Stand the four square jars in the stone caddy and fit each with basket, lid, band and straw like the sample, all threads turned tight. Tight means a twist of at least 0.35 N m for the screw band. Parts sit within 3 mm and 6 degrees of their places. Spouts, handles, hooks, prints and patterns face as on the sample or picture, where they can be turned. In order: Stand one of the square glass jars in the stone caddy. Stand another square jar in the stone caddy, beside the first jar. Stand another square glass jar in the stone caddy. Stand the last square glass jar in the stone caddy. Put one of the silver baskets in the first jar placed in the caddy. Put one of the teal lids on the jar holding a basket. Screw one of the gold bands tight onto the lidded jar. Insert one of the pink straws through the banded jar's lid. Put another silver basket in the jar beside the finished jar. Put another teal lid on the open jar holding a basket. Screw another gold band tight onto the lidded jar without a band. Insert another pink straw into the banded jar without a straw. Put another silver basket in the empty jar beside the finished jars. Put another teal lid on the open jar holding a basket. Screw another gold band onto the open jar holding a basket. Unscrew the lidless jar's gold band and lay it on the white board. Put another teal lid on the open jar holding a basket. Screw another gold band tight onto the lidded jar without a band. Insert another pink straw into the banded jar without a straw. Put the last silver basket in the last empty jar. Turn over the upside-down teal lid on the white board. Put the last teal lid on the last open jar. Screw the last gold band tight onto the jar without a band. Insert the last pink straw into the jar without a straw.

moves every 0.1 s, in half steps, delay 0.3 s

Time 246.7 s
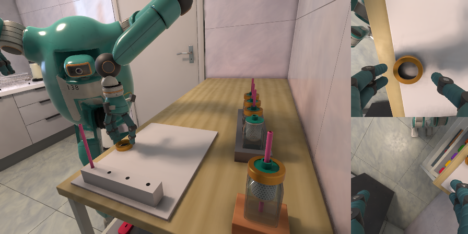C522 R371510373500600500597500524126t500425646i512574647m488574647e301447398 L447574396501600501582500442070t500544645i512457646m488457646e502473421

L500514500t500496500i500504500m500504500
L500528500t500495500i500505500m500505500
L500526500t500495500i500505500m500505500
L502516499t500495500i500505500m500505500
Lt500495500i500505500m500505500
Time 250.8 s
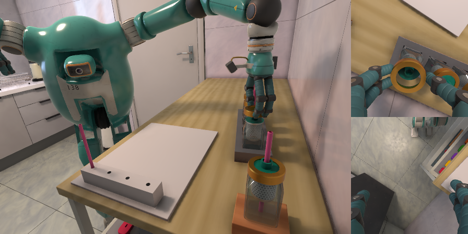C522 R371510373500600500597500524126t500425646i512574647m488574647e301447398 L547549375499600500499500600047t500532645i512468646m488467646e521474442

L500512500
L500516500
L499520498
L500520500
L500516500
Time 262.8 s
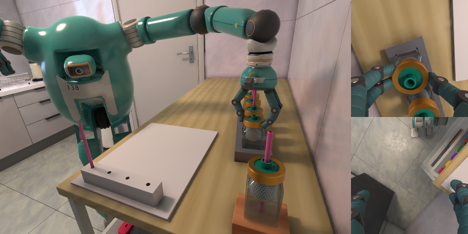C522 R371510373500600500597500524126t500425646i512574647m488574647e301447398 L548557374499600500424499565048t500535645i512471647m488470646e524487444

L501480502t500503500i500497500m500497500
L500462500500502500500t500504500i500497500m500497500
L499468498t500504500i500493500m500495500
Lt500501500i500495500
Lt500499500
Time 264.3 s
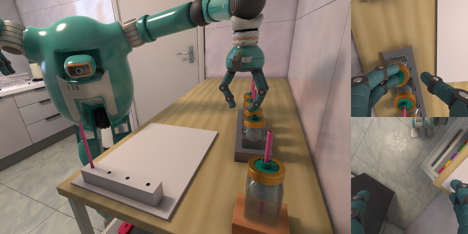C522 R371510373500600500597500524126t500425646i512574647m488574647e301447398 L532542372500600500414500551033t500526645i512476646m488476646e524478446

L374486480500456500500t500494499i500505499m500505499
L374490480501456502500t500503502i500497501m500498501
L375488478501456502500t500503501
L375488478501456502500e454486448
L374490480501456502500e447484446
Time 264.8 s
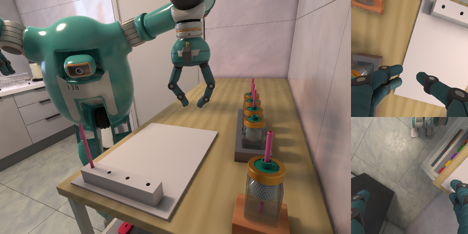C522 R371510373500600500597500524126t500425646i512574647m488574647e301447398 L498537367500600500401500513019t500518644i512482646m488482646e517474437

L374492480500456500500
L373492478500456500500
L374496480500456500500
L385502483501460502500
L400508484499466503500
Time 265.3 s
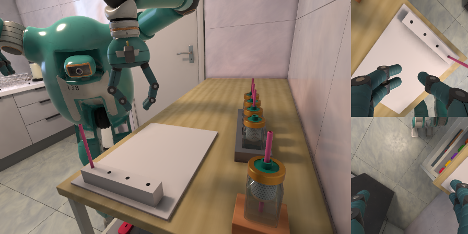C522 R371510373500600500597500523126t500425646i512574647m488574647e301447398 L464534361500600501404500473026t500522646i512479646m488480647e502471422

L429516487498476501500
L453520492500484500500
L477514495
hold
hold
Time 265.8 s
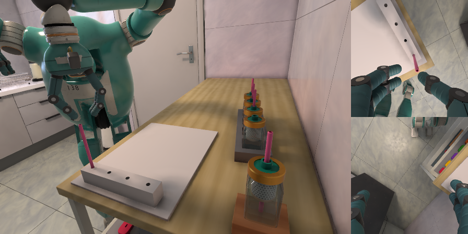C522 R371510373500600500597500524126t500425646i512574647m488574647e301447398 L438536357500600501416501445026t500522646i512479646m488480647e486473412

L501500502
L501504502t500496500i500504500m500504500
L500518500t500495500m500505500
L500532500t500495500i500505500m500505500
L500538500t500495500i500505500m500505500
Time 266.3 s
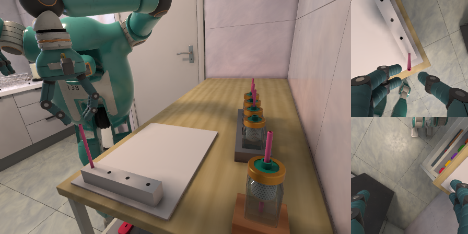C522 R371510373500600500597500524126t500425646i512574647m488574647e301447398 L436537357500600501417500444026t500522646i512479646m488480647e486473412

L502534499t500495500i500505500m500505500e499510498
L500526500t500495500i500505500m500505500
L500516500t500495500i500505500m500505500
L500510500t500495500i500505500m500505500
Lt500495500i500505500m500505500
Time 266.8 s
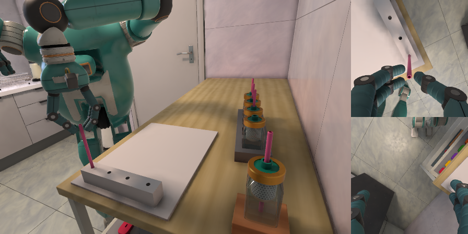C522 R371510373500600500597500524126t500425646i512574647m488574647e300447398 L437545356500600501417500444010t500514646i512487646m488487647e486476411

Lt500497500i500505500m500505500
Lt500498499i500502499m500502499
Lt500495497i500505497m500503498
L500500500t500494497
Lt500493497i500506497m500503498
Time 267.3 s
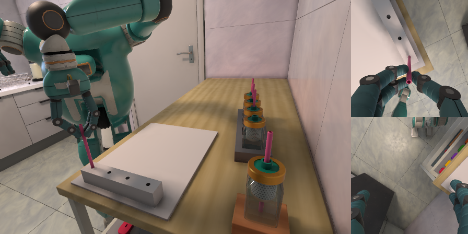C522 R371510373500600500597500524126t500425646i512574647m488574647e301447398 L437547356500600501417500444000t500509646i512491647m488494647e486477411

Lm500502499
L500494500i500507498
L500474500t500495498
L500448500
L506418500498498501500
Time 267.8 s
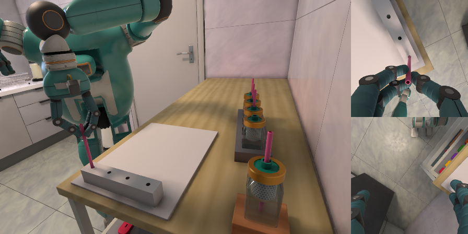C522 R371510373500600500597500524126t500425646i512574647m488574647e301447398 L437547357500600501417500444000t500507645i512491646m488496645e486477411

L520398504499494498500
L554406510501486497500
L591428515501480497500
L618456519501476497500
L627476522501474497500
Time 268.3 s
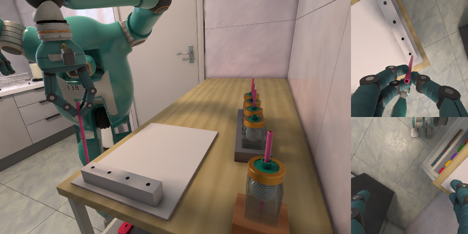C522 R371510373500600500597500524126t500425646i512574647m488574647e301447398 L440528357500600500419501441000t500507645i512491647m488497645e489466415

L629488521501472497500e564490555
L629490521501472497500
L629490521501474497500
L629492521501474496500
L631490521501474496500
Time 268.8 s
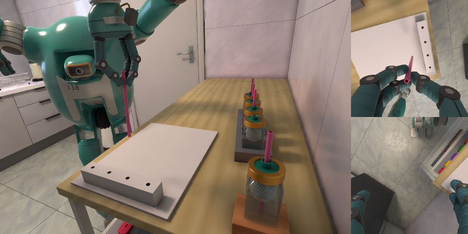C522 R371510373500600500597500524126t500425646i512574647m488574647e300447398 L472518362502600501435502424000t500507645i512491647m488497645e506463429

L628490519501474497500
L626492520503474497500
L622494519503474497500
L611494519501476497500
L602494515501480497500e505500509
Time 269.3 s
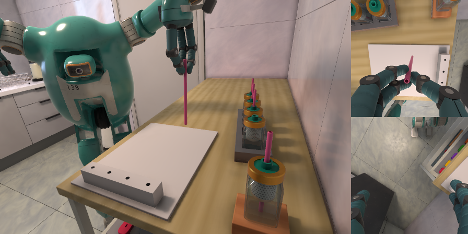C522 R371510373500600500597500524126t500425646i512574647m488574647e301447398 L507516368504600503456504410000t500507645i512491647m488497645e516464440

L589496515501482497500
L578498513501484496500
L566502510501488497500i500508497
L553504508501492497500
L540506506499494498500
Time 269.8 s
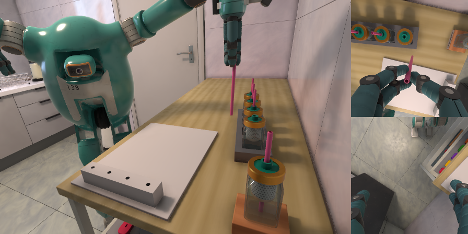C522 R371510373500600500597500524126t500425646i512574647m488574647e301447398 L534515373504600505475506403000t500507645i512491647m488497645e518466442

L528506503499496498500
L515504501
L504502501
hold
hold
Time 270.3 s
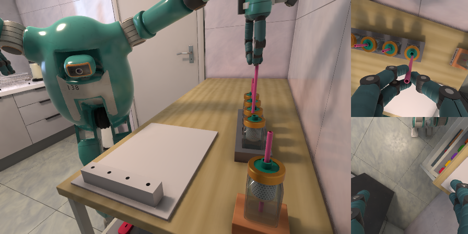C522 R371510373500600500597500524126t500425646i512574647m488574647e301447398 L546516375505600506481507402000t500507645i512491647m488497645e518468440

L499506498502500499500
L501510496504500499500
L501514496
L499516498
L500524500
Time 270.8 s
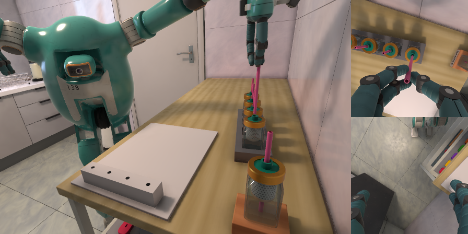C522 R371510373500600500597500524126t500425646i512574647m488574647e301447398 L546517374505600507481508402000t500507645i512491647m488497645e517468439

L500532500t500496499i500508496
L500546500
L500556500
L500560500
L500560500
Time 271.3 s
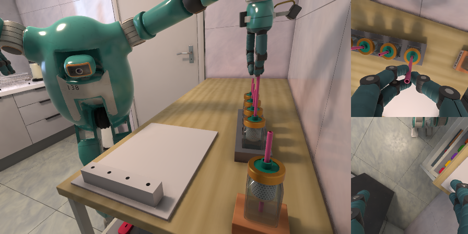C522 R371510373500600500597500524126t500425646i512574647m488574647e301447398 L546525374505600508481509402000t500508645i512491647m488497645e519471440

L501560502
L500558500
L500544500
L500528500
L500516500
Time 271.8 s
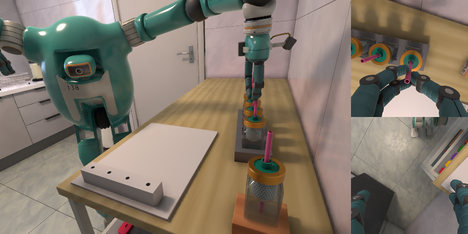C522 R371510373500600500597500524126t500425646i512574647m488574647e301447398 L546541374505600508482509402000t500508646i512491646m488497645e521478440

L500510500
L500504500
hold
hold
L500500500500498500500t500498499i500504499
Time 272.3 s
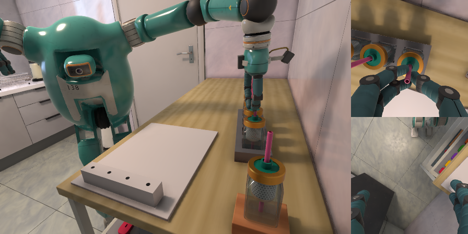C522 R371510373500600500597500524126t500425646i512574647m488574647e301447398 L546546374505600508481508402000t500508646i512491646m488497645e521480440

Lt500501500i500501500m500501500
Lt500502500i500499500m500498500
L500498500t500503500i500497500m500497500
L500486500t500504500i500496499m500495500
L500468500t500509500i500492500m500491501
L500444500t500516500i500485500m500482502
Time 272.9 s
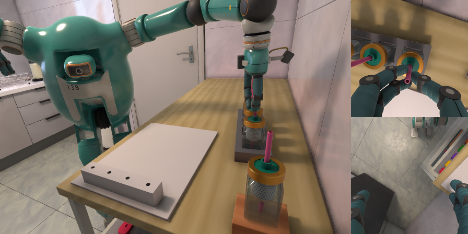C522 R371510373500600500597500524126t500425646i512574647m488574647e301447398 L546545374505600508482509402000t500510646i512489647m488496645e521480440

L500426500t500521500i500478500m500475502
L500418500t500521500i500479500m500476501
L500420500i500487500m500483500
L500430500
L500446500i500498500
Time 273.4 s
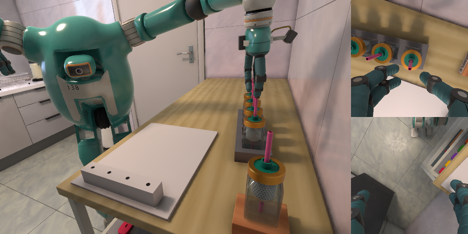C522 R371510373500600500597500524126t500425646i512574647m488574647e301447398 L546530374505600507482508402045t500532646i512468647m488471647e520474440

L500470500
hold
hold
hold
hold
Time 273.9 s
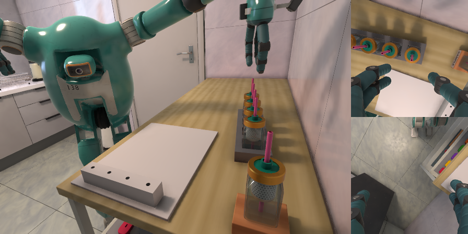C522 R371510373500600500597500524126t500425646i512574647m488574647e301447398 L546518374505600507482508402060t500539646i512463647m488462647e517469439

hold
hold
hold
hold
hold
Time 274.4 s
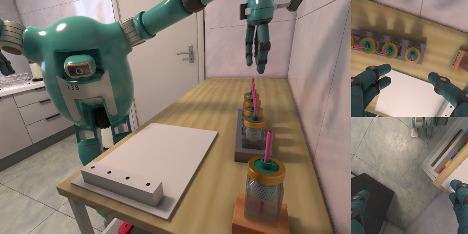C522 R371510373500600500597500524126t500425646i512574647m488574647e301447398 L546518374505600508482508402060t500539646i512463647m488462647e517469439

hold
hold
hold
hold
hold
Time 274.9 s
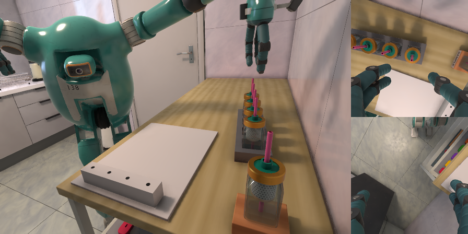C522 R371510373500600500597500524126t500425646i512574647m488574647e301447398 L546518374505600508482508402060t500539646i512463647m488462647e518469439

done
